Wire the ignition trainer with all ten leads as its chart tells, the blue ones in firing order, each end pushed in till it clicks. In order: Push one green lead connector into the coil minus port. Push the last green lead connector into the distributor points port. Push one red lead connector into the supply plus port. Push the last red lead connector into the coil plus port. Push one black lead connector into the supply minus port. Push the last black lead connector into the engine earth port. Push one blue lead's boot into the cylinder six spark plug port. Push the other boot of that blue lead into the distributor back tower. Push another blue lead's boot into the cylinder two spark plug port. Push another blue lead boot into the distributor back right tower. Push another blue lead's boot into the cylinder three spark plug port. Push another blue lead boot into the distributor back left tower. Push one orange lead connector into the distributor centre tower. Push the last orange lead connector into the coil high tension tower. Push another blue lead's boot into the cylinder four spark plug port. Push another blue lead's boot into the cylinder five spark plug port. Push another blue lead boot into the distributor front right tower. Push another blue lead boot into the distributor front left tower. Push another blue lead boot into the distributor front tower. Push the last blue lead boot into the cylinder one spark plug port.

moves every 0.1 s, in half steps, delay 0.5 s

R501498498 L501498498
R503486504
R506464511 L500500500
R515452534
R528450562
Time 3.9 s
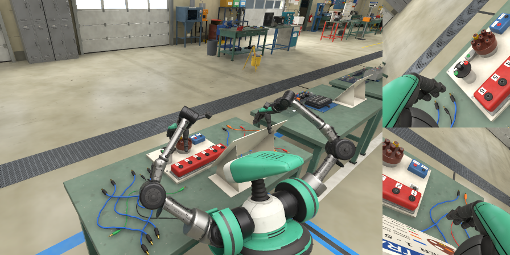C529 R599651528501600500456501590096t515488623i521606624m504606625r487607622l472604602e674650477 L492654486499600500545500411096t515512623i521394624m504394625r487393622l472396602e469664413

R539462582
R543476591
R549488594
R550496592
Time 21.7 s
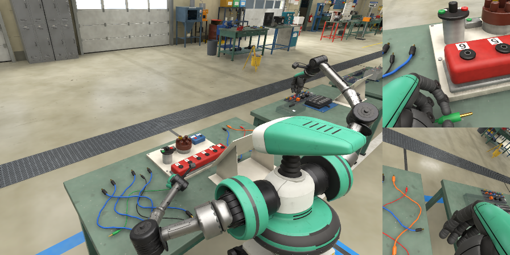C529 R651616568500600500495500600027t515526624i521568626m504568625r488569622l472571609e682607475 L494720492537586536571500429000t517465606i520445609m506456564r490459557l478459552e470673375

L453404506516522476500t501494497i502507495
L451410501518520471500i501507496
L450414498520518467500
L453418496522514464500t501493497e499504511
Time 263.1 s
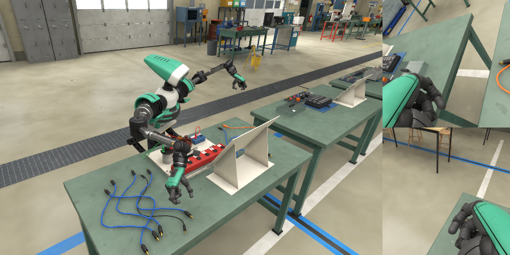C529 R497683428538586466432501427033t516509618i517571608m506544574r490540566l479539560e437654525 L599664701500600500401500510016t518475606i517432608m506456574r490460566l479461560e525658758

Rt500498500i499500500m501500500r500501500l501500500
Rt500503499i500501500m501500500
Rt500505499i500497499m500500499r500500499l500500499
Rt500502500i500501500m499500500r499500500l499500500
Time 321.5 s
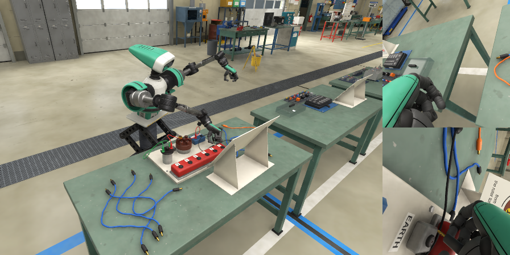C529 R547716580498563423597519513008t517530606i518563607m506544574r490540566l479539559e470637562 L582651708500600500401500511016t518475606i517432608m506456574r490460566l479461560e506642766

R496490494506512487500
R495492496506510487500
R498494499503508493500
Ri500499499
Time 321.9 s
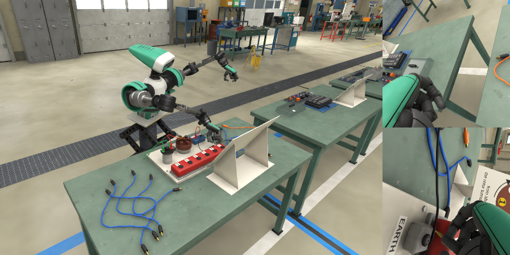C529 R546714580498567426599510506008t517530606i518563607m506544574r490540566l479539559e469637560 L582651708500600500401500511016t518475606i517432608m506456574r490460566l479461560e506642766

hold
Rt500501500i500498500
Rt500505500i501495500
hold
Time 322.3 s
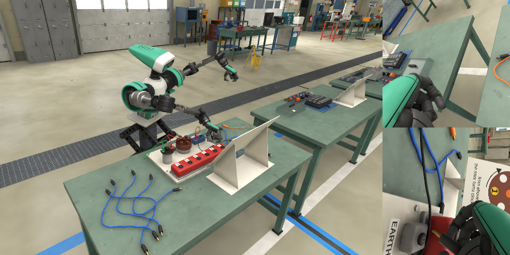C529 R545712579498571429600500498009t517530606i517565608m506544574r490540566l479539559e468637559 L582651708500600500401500511016t518475606i517432608m506456574r490460566l479461560e506642766

Ri501495500
Ri500495500
Rt500501500i500495500
R498500499501500498500t500501500i500495500
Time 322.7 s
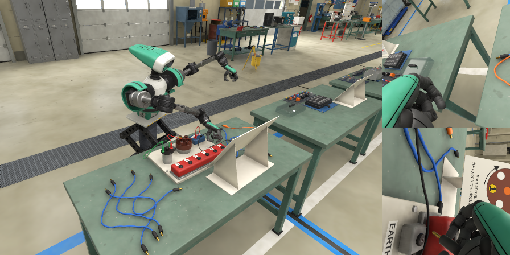C529 R545712579498571429600501497008t518531606i518564608m506544574r490540566l479539559e468638559 L582651708500600500401500511016t518475606i517432608m506456574r490460566l479461560e506642766

Rt500502500i501495500
Rt500503500i501495499
Rt500503500i501495499
Rt500504500i501495499
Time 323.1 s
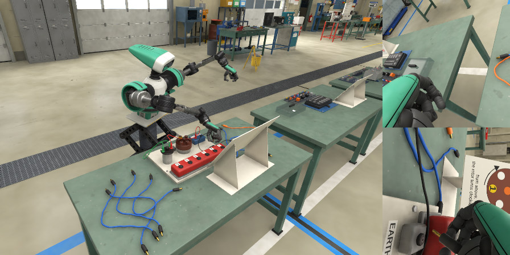C529 R545712579498571429600501497000t518535606i518557608m506543574r490540566l479539559e468638559 L582651708500600500401500511016t518475606i517432608m506456574r490460566l479461560e506642766

R500498500t500504500i500496499
Rt500505500
Rt500505499
Rt500506499
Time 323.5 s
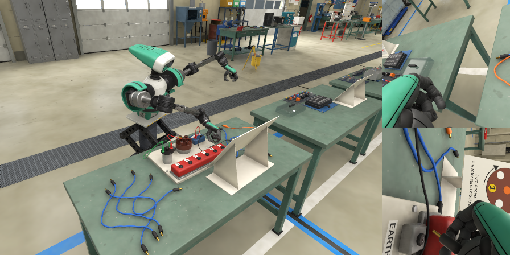C529 R545712579498571430600500497000t518537606i519552608m506543574r490540566l479539559e468638559 L582650708500600500401500511016t518475606i517432608m506456574r490460566l479461560e506642766

R500500500t501506498
Rt501507498
Rt501503498i501498498
Rt501506496i501494496m500500499r500500499l500501499
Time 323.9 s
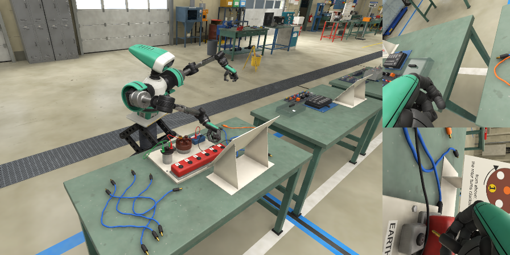C529 R545712579498571430600500497000t517539608i519550608m506543574r490540566l479539559e468638559 L582651708500600500401500511016t518475606i517432608m506456574r490460566l479461560e506642766

R500500500500498500500t502511492i502489492m500500497r500500497l501500498
R500502500500494500500t503516489i504485489l501500497
R500504500500498500500m500500497r500500497l501500497
R498506499500504500500i503486490m500500497r500500497
R499506502500506500500m500500497r500500497l500500498
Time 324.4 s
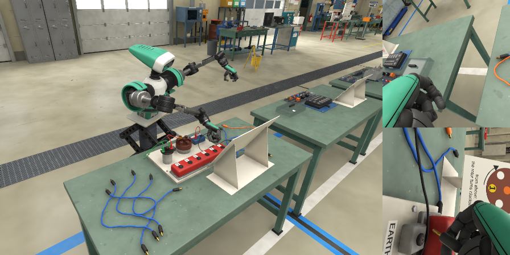C529 R545712579498571429600500497000t517541608i519552609m506544574r490540566l479539559e468638559 L582651708500600500401500511016t518475606i517432608m506456574r490460566l479461560e506642766

R500504500500506500500m500500497r500500497l500500498
R500504500500502500500m500500497r500500497l500501498
R500504500500498500500m500500497l500501498
R499504502500494500500m500500497r500501498l500501498
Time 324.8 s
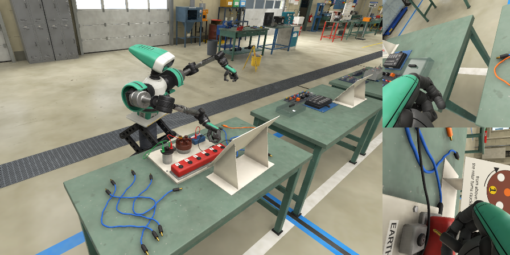C529 R545713579499571429600500499000t517542607i519551608m506544571r490540562l479539556e468638559 L582650708500600500401500511016t518475606i517432608m506456574r490460566l479461560e506642766

R498504499500492500500m500500497l500501498
R498504499500496500500m500501498r499501499
R500504500500504500500m500501498r499501499l500501499
R500506500r499501499
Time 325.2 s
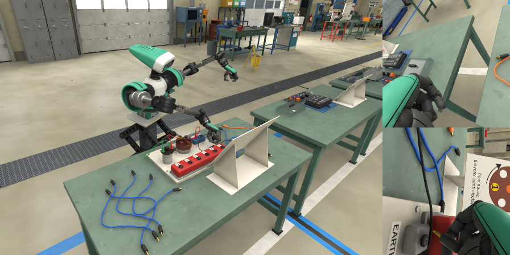C529 R545714579497571429600500496000t517542607i519551608m506544567r491540559l479540554e469639560 L582651708500600500401500511016t518475606i517432608m506456574r490460566l479461560e506642766

R500506500r500501499
Rr500502499
hold
hold
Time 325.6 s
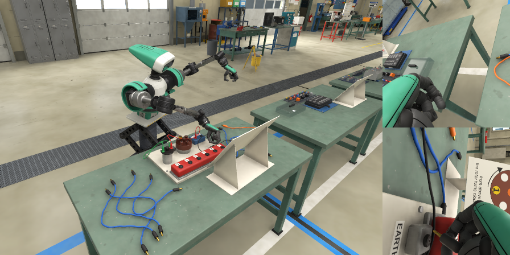C529 R545715579499571429600500499000t517542607i519551608m506544563r490541557l478541551e469639559 L582650708500600500401500511016t518475606i517432608m506456574r490460566l479461560e506642766

hold
Rt503514490
Rt502507494i502494494m500500502r500499502l500499501
Rt501495499i500507498m500499504r500498507l501498505
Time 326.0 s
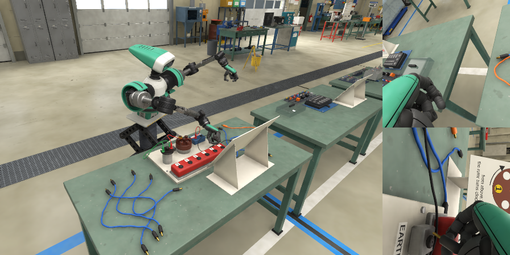C529 R545716579498571429600500497000t517542607i519551608m506545562r490543556l478542551e469640560 L582651708500600500401500511016t518475606i517432608m506456574r490460566l479461560e506642766

Rt500487500i498515500m500500508r500499506l501497506
Rt500487500i497515501m500499510r500499504l501499506
Rt499490501i497510501r500500502l500500504
Rt500496500i498507501r500500502
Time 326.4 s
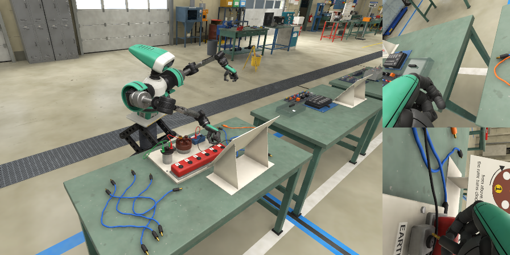C529 R545716579498571429600500497000t517542607i519551608m506545563r490543556l478541551e469640560 L582651708500600500401500511016t518475606i517432608m506456574r490460566l479461560e506642766

Ri498506502r500500502
R504498495499500502500t500499500i498507502r500500502
R506498496496494509500
R508496497492486516500i498508502r500499501
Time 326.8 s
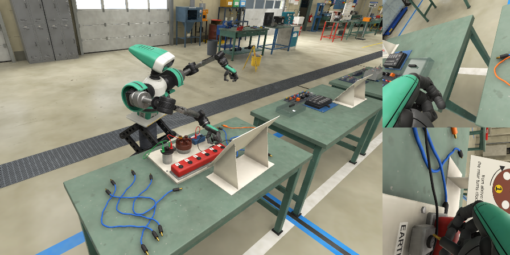C529 R545716580498571429600500498008t518530606i519562606m506544572r490541562l479539558e469640560 L582650708500600500401500511016t518475606i517432608m506456574r490460566l479461560e506642766

R510496498491482520500i498508503r500499501
R509498500488482521500i498508503
R509498500488482521500
R509496500491484520500
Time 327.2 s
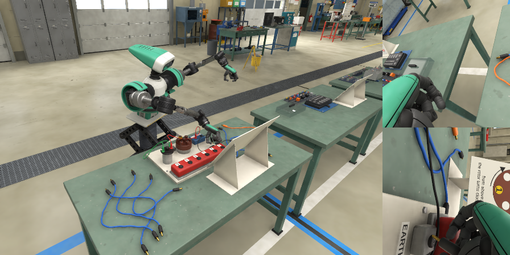C529 R545716580498570429600502499011t517528606i518563606m506543574r490541565l478539559e469639560 L582650708500600500401500511016t518475606i517432608m506456574r490460566l479461560e506642766

hold
R501498498498498504500i499500500
Ri500498499
Ri500497499
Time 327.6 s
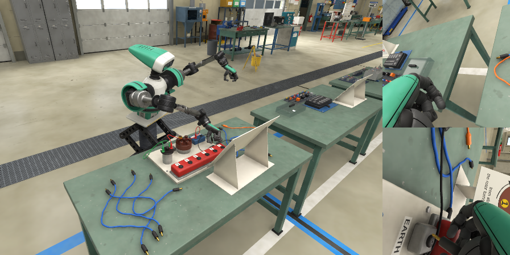C529 R546716581499564423598516512014t517527606i517568608m506543574r490540566l479539559e470637562 L582650708500600500401500511016t518475606i517432608m506456574r490460566l479461560e506642766

Ri500497499
Ri500497499
Ri500497499
R498500499
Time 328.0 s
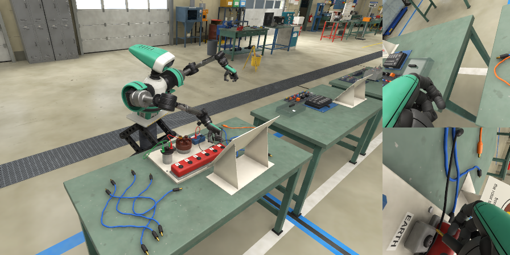C529 R547715580499561421596524517016t517527606i516572609m506544574r490540566l479539559e471636563 L582651708500600500401500511016t518475606i517432608m506456574r490460566l479461560e506642766

Ri500498499
hold
hold
Rt500502500i500497500
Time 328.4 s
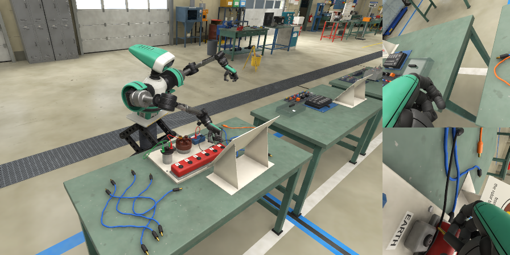C529 R547715580499561421596524517014t517527606i517568608m506544574r490540566l479539559e471636563 L582651708500600500401500511016t518475606i517432608m506456574r490460566l479461560e506642766

Rt500504500i500496501
Rt500504500i500496501
Rt500504500i500495500
Ri501495500
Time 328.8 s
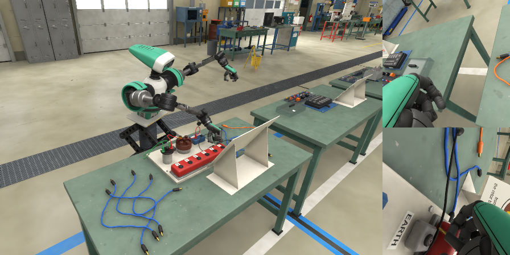C529 R547715580499561421596524517013t517527606i517566607m506543574r490540566l479539559e471636563 L582651708500600500401500511016t518475606i517432608m506456574r490460566l479461560e506642766

Rt500502500i501495500
Rt500502500i500495500
Rt500503500i500495500
Rt500503500i500495500
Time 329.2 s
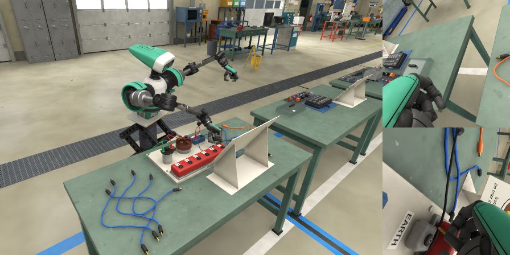C529 R547715580499561421596524517007t517531606i518562608m506543574r490540566l479539559e471636563 L582651708500600500401500511016t518475606i517432608m506456574r490460566l479461560e506642766

Rt500503500i501495500
Rt500503500i501495499
Rt500503500i501495499
Rt500498500i499507500
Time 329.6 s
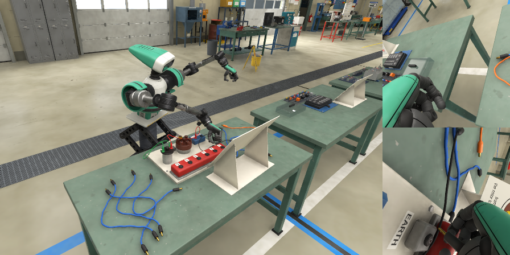C529 R547715580499561421596524517000t517534607i519556608m506543574r490540566l479539559e471636563 L582651708500600500401500511016t518475606i517432608m506456574r490460566l479461560e506642766

Rt500492500i498514500
hold
hold
hold
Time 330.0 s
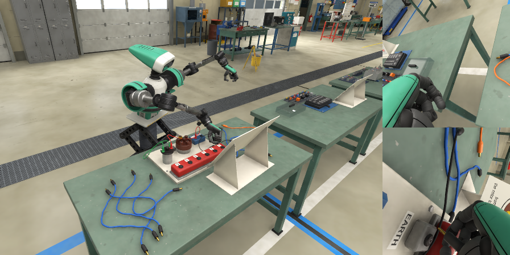C529 R547715580499561421596524517000t517538607i520550608m506543574r490540566l479539559e471636563 L582651708500600500401500511016t518475606i517432608m506456574r490460566l479461560e506642766

hold
R500498500
R498496499503504495500
R496492498505510489500
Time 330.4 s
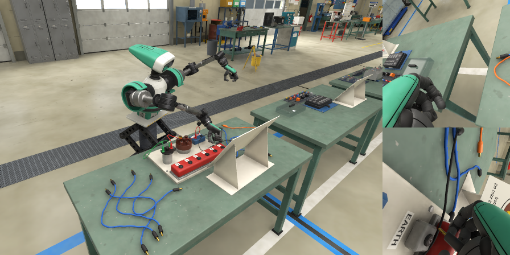C529 R547715580499561421596524517009t517530607i518564608m506544574r490540566l479539559e471636563 L582651708500600500401500511016t518475606i517432608m506456574r490460566l479461560e506642766

R497492496508512488500
R497494496508510488500
R497494496506510487500
R497492496506512487500
R497492496506512487500
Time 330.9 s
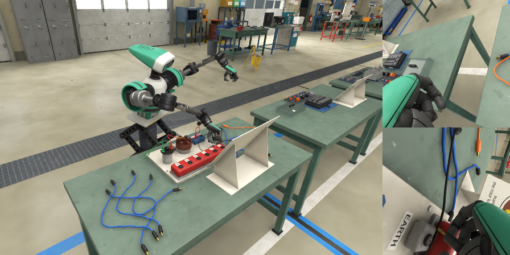C529 R547715580498563422597520514009t517530607i518564608m506544574r490540566l479539559e470636562 L582651708500600500401500511016t518475606i517432608m506456574r490460566l479461560e506642766

R497494496506512487500
R496494498506510487500
R496494498505510489500
hold
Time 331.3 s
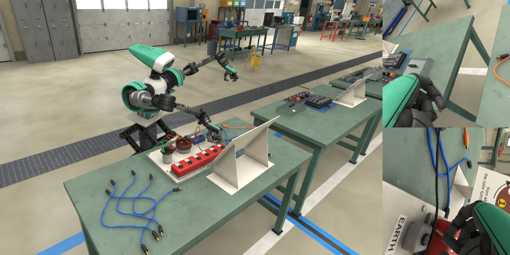C529 R546713580499567426599510507009t517530607i518563608m506544574r490540566l479539559e469636560 L582650708500600500401500511016t518475606i517432608m506456574r490460566l479461560e506642766

hold
Rt500501500i500499500
Rt500505500i500495500
hold
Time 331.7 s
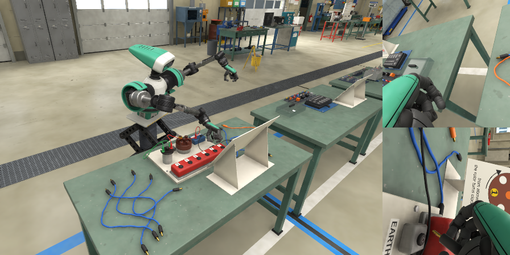C529 R545712579499571429600501499009t517530607i518564608m506544574r490540566l479539559e468637559 L582651708500600500401500511016t518475606i517432608m506456574r490460566l479461560e506642766

Ri501495500
Ri501495500
Rt500501500i501495500
Rt500502500i500495500
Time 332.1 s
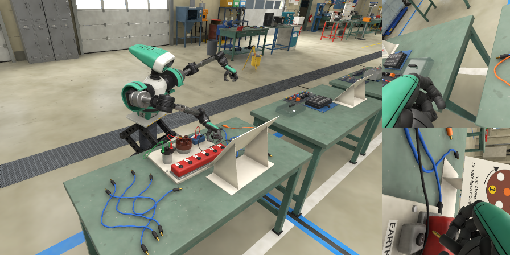C529 R545712579499571429600500499007t517531607i518563608m506544574r490540566l479539559e468637559 L582651708500600500401500511016t518475606i517432608m506456574r490460566l479461560e506642766

Rt500503500i500495500
Rt500503499i500495499
Rt500503500i501495499
Rt500504499i501495498
